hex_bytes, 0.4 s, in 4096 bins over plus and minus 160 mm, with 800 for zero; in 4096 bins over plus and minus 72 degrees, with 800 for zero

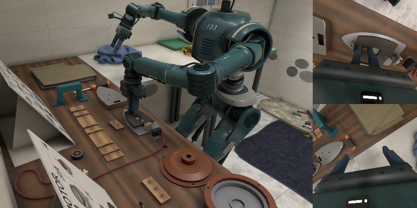R -203 377 1286, -47 87 -13, -26 0 97, 100. L -73 520 898, 0 100 0, 68 0 -73, 20. Base. Camera 558, 2 48 88, 100 -4 0

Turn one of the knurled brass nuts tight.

8008008008008008001687F98018048077FB370BC8800800800
